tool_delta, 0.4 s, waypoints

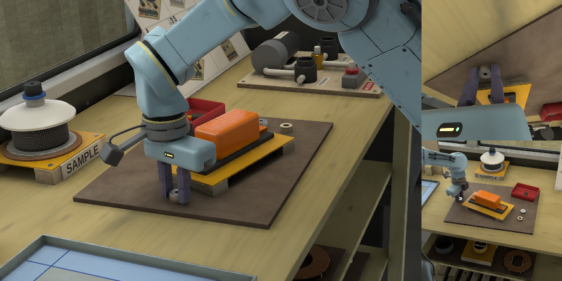R -87 444 907, -1 100 0, -77 -1 63, 23. Camera 1331, -2 38 93, 100 6 0

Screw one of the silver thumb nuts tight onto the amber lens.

R480505464500500488494
